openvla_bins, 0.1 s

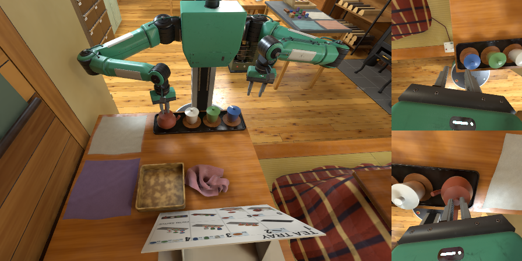R -154 -100 895, -3 64 76, -94 24 -24, 16. L 272 -173 820, -2 64 77, -98 -15 10, 40. Base. Camera 725, 2 -65 -76

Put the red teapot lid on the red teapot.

128 129 129 128 128 128 23 128 128 128 128 128 128 94 128 128 128
